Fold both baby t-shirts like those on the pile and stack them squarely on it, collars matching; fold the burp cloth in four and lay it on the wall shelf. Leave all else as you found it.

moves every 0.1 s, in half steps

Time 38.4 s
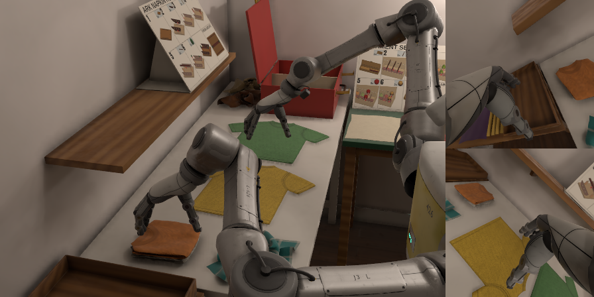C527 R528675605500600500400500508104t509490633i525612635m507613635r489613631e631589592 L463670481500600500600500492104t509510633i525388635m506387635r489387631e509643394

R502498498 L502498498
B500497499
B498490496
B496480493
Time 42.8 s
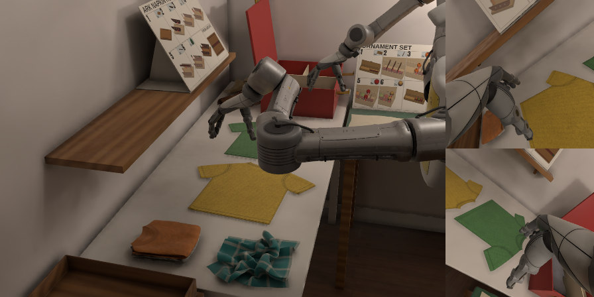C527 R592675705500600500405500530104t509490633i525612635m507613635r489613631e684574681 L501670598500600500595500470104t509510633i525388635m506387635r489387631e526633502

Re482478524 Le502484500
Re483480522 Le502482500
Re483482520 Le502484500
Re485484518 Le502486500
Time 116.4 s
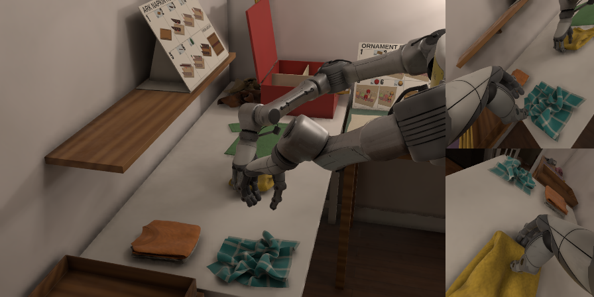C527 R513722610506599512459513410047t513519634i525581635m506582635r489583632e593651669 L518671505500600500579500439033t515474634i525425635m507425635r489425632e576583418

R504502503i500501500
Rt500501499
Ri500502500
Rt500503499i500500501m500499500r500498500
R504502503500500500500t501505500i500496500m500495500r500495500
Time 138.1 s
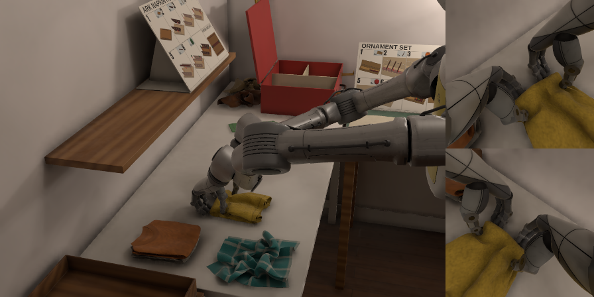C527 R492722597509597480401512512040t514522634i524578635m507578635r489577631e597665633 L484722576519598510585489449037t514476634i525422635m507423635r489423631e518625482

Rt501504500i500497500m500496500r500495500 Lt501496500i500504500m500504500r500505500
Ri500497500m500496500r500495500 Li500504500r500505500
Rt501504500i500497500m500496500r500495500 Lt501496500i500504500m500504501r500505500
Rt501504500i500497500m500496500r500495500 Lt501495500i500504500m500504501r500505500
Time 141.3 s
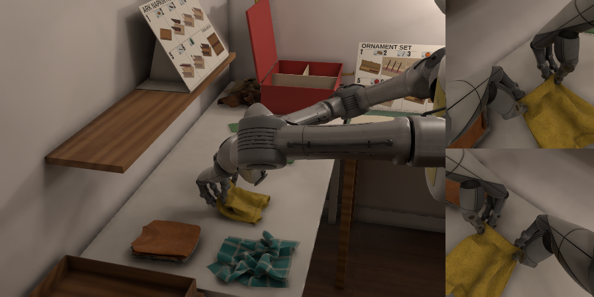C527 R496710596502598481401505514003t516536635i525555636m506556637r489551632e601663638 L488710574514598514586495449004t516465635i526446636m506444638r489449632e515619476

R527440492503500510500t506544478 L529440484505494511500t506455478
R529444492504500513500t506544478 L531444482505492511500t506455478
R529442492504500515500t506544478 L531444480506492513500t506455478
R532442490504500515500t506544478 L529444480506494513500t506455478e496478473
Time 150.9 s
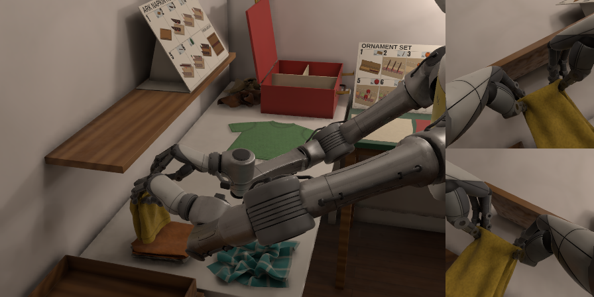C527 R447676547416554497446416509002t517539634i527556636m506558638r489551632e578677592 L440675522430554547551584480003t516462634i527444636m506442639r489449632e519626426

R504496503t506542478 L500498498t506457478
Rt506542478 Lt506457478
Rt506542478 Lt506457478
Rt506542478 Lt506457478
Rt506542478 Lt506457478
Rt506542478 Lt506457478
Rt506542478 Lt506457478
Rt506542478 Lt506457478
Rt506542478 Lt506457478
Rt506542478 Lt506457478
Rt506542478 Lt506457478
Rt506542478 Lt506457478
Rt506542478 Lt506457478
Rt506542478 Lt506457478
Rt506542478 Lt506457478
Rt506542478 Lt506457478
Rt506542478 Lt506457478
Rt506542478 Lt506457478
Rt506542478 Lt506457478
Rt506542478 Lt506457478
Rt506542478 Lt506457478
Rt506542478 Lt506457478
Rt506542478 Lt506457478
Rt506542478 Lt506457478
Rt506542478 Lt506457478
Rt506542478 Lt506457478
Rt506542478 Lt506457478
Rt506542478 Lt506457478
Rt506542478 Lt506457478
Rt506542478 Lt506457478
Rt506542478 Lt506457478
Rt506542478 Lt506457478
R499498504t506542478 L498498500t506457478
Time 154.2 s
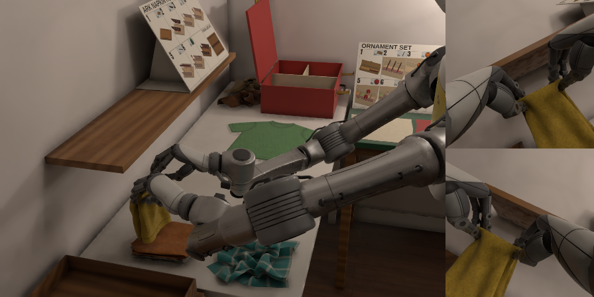C527 R447675547416553496446416509002t517539634i527556636m506558638r489551632e578677592 L440675522430554547551584480003t516462634i527444636m506442639r489449632e519626426

R493500507t506542478 L490500503t506457478
R482500512t506542478 L479502505t506457478
R472502514t506542478 L470504510t506457478
R463504515t506542478 L464504511t506457478
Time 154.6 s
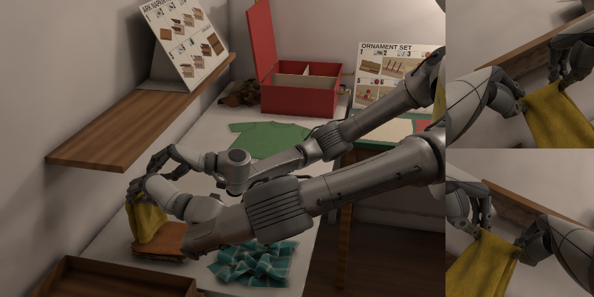C527 R443676548416553496446416509002t517539634i527556636m506558638r489551632e575675591 L436676524430554547551584480003t516462634i527444636m506442639r489449632e518627429

R463504515t506542478 L462504511t506457478
R463504517t506542478 L462506511t506457478
R465504517t506542478 L462506511t506457478e497528532
R465504515t506542478 L462506513t506457478
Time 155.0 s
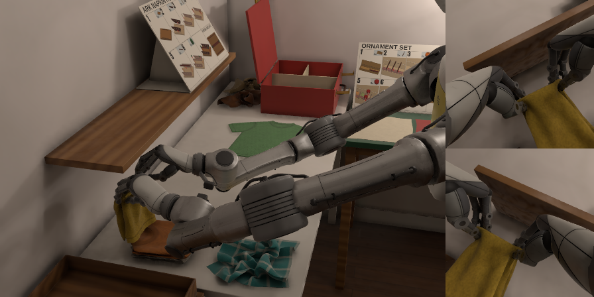C527 R436677551415553496447416509002t517539634i527556636m506558638r489551632e569669588 L429677526430553547551584480003t516462634i527444636m506442639r489449632e518630434

R463504515t506542478 L462506511t506457478
R467508516t506542478 L466508509t506457478
R476516513t506542478 L475516508t506457478
R493522509t506542478 L488522502t506457478
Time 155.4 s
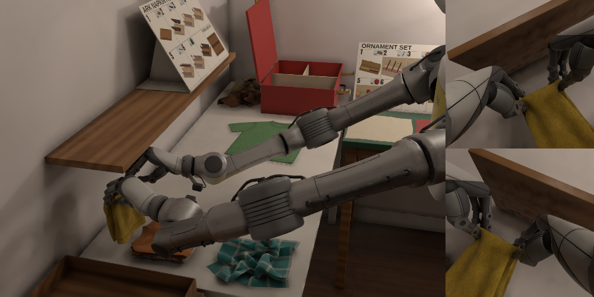C527 R427680553415553496447416509002t517539634i527556636m506558638r489551632e563661584 L421680528430554547551584480003t516462634i527444636m506442639r489449632e517634441

R514520502t506542478 L508522497t506457478
R531514496500502498500t506542478 L527516492t506457478
R542508492t506542478 L538508487498500498500t506457478
R544504490498500498500t506542478 L540504486t506457478e503496478
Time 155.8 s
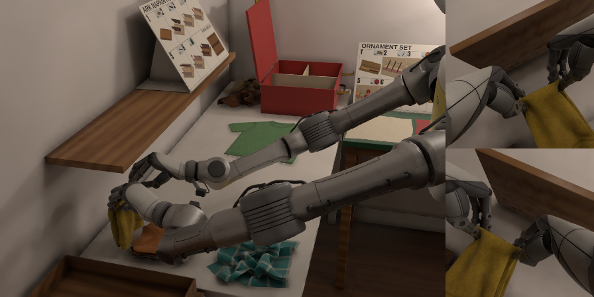C527 R431684552416554497446416509002t517539634i527556636m506558638r489551632e566666586 L425684527430554547551583480003t516462634i527444636m506442639r489449632e518636438

R544504492498500498500t506542478 L540506488498500498500t506457478
R543508494501500496500t506542478 L540508490498500498500t506457478
R544512492501500496500t506542478 L540514488499500496500t506457478
R542512492t506542478 L538514487t506457478
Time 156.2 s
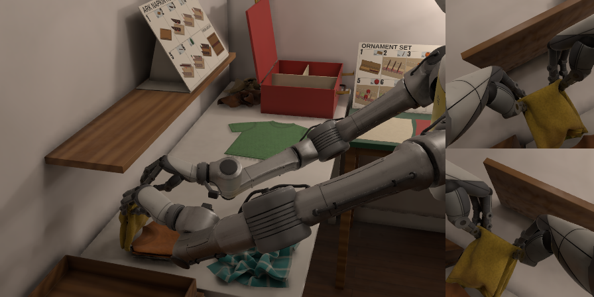C527 R439686550418557496443418509002t517539634i527556636m506558638r489551632e574674588 L433686525431556546553582479003t516462634i527444636m506442639r489449632e519635432

R540514490498500498500t506542478 L538516487498500498500t506457478
R540516492499500496500t506542478e521522507 L536516489497500495500t506457478
R537516493t506542478 L536518489t506457478
R537518493501500496500t506542478 L536520489499500496500t506457478e503504490
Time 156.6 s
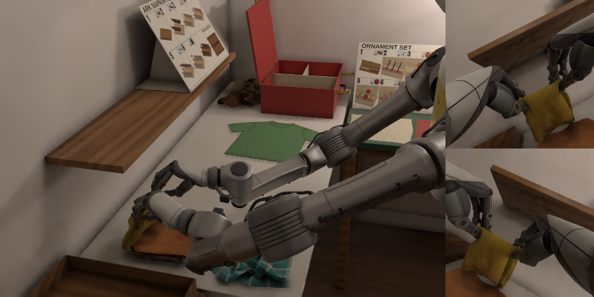C527 R447690548419559496441420510002t517539634i527556636m506558638r489551632e579680589 L440690523433558546555581478003t516463635i527444636m506442639r489449632e521636428

R537522493499500496500t506542478 L534524489499498496500t506457478
R535522493499500496500t506542478 L532522490497498495500t506457478
R533524495499500496500t506542478 L534524491497500495500t506457478
R531524494499500494500t506542478 L532526490497500493500t506457478
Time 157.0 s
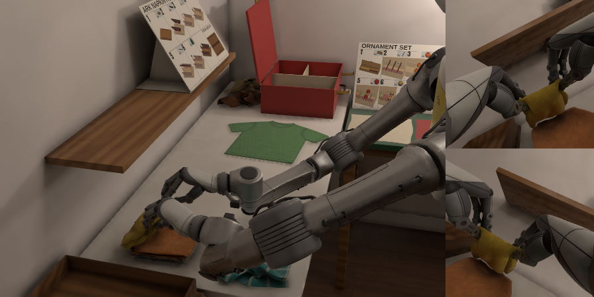C527 R454695546421561495439422510002t517539634i527556636m506558638r489551632e585685590 L447695521435561545558578477003t516463635i527444636m506442639r489449632e522638425

R531526494499500494500t506542478 L530528490497500493500t506457478
R531526494499500494500t506543478 L527528492497500493500t506457478e502508500
R531528496499500494500t506543478 L529530492497500493500t506457478
R529528496499500494500t506542478 L527530492497500493500t506457478
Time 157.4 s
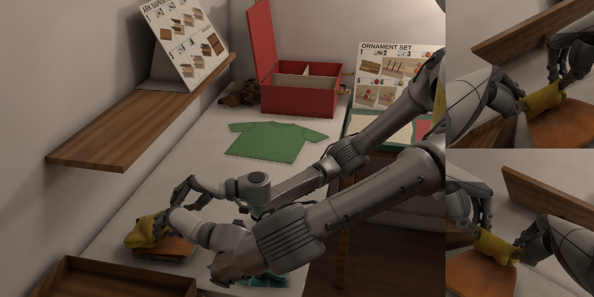C527 R459700544424565495435425511002t517539634i527556636m506557638r489551632e589689590 L452700520437564544561576476004t516463635i527444636m506442639r489449632e523639424

R527530496499500492500t506543477 L527532492497500493500t506457478
R525530496499500492500t506543477 L525530492495500491500t506457478
R525530496499500490500t506543477 L525532494495500489500t506457478
R523526497497500490500t506543477e508504501 L521530493495500489500t506457478
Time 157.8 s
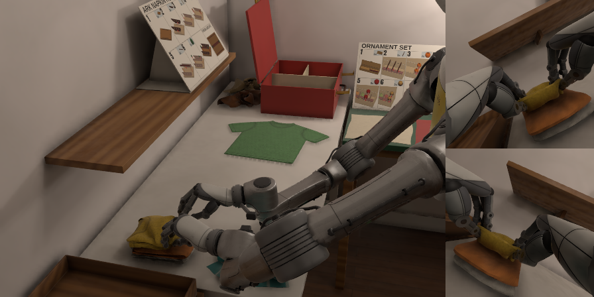C527 R464707543428569494431428511002t517539634i527556636m506557638r489551632e593692589 L457707518441569542565572474004t516463635i527444636m506442639r489449632e524642422

R518522499497502490500t506543477e504502503 L517524494495500491500t506457478
R512516500499500492500t506543477 L512516498495500493500t506457478
R506508501501500496500t506543477 L506508499497500495500t506456477
Rt506543477 Lt506457478
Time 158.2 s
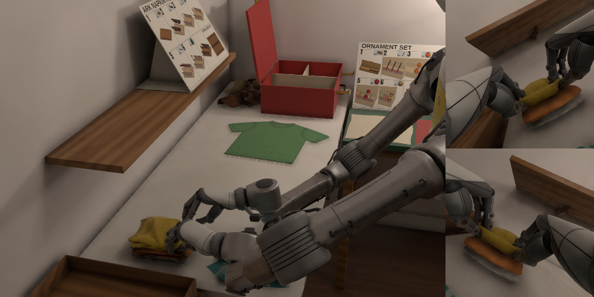C527 R467711542432573494427433512002t517539634i527556636m506557638r489551632e594692590 L460711517445573541569568473004t516463635i527444636m506442639r489449632e524642422

Rt506543477 Lt506457478
Rt506543477 Lt506457478
Rt506543477 Lt506457478
R505500505t506543477 L504502501t506457478
R507498505t506543477 L508502501t506457478
R511498508t506543477 L510500501t506457478e497498506
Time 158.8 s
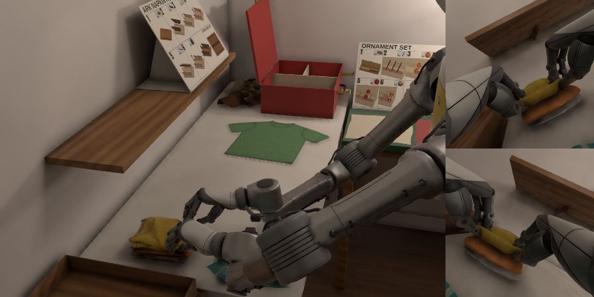C527 R468711542432573494427433512002t517539634i527556636m506557638r489551632e594693590 L461711518445573541569567473004t516463635i527444636m506442639r489449632e525642422

R511498508t506543477 L512500504t506457478e497496506
R509498505t506543477 L510500503t506457478
Rt506543477 Lt506457478
Rt506543477 Lt506457478
Rt506543477 Lt506457478
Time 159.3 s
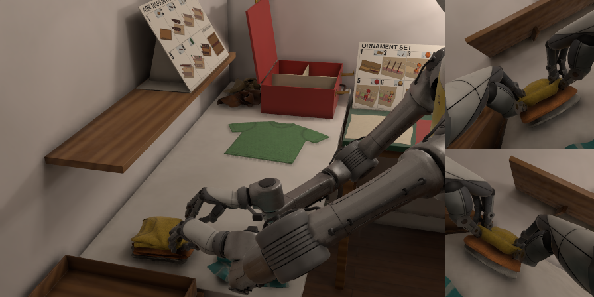C527 R469711543432573494427433512002t517539634i527556636m506557638r489551632e596693591 L462711518445573541569567473004t516463635i527444636m506442639r489449632e524642422

R501498504t506543477 Lt506457478
R501496504t504535483i494479490m499487492r500505500 L502500498t504464483i493521490m500513491r500495501
R504494503t500511495i498501499m500505497r500519502 L502498498t500488494i498497499m501493498r499481502
R504492503t497486499i500519500m500519498r500528500 L502496498t498512499i500478500m500480497r500472500
R503492505t496478500i500522499m500522498r500521500 L503494496t497520500i500476499m498478498r500479499
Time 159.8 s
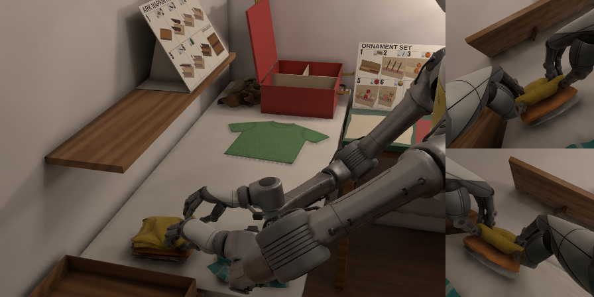C527 R469711543432573494427433512018t516534633i526568637m506570636r489574632e596693591 L462711518445573541569567473021t516466633i526430637m507428636r488427632e524641422

R504490503t496475501i499522498m500520499r500509498 L504492499t496524501i498478497m498482498r500491498
R504492501t497484500i499512498m500510499r500507499 L504494499i498490498m499492499r500493499
R504496501t498488500i500504499m500503500 L504496499t498513500i499498500m500498500
R504496501t498491500 L504496499i500502501
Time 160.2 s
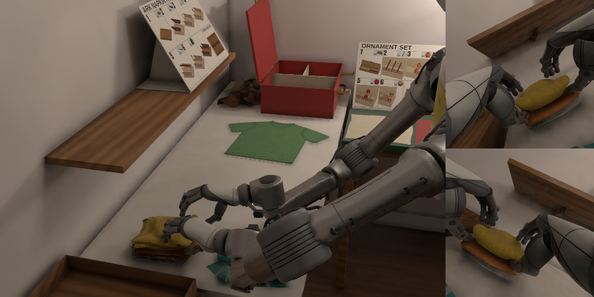C527 R470709543432573494427433512049t513519633i525584635m506584635r489583631e596693592 L463709517445573541569567473050t513482633i525416635m506416635r489417631e524640421

R504494501t499492500 L504496501t499508501
R504494501t499494501i500499501 L504496501m500501500
R506492501 L506494501
R506492501t500503501 L506494499t499504500
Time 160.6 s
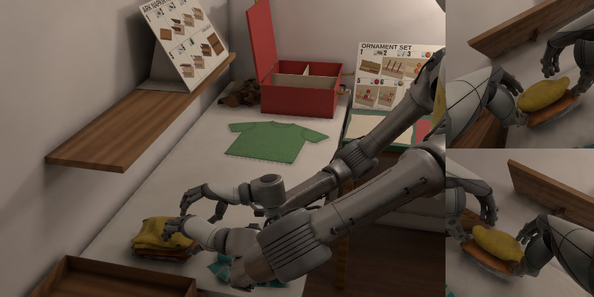C527 R471708543432573494427433512055t512512634i525583636m506583635r489584631e596693592 L463708517445573540569567473052t513485634i525417635m506417635r489417631e524640420

Rt501506500 Lt500502500
R504496501t501506500
Lt500499500
Lt500499500
Lt500498500
Lt500498500
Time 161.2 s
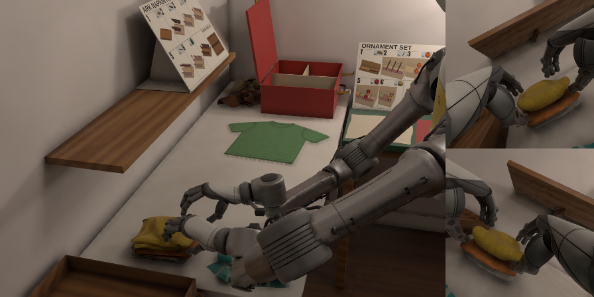C527 R471708543432573494427433512049t513518634i525583636m506583635r489584631e596693592 L463708517445573540569567473051t513484634i525417635m506417635r489417631e525640420

L504496503t500497500
R502496502 L503496505
L503496505
hold
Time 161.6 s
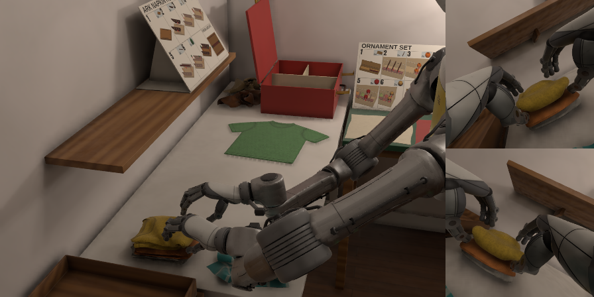C527 R471708543432573494427433512049t513518634i525583636m506583635r489584631e596693593 L464708517445573540569567473049t513482634i525417635m506417635r489417631e524640420

hold
L502498502
R504498501 L504498501
R512498500 L510498497
R522496499 L519496493
R533490497499500496500 L528490488499500496500e502488486
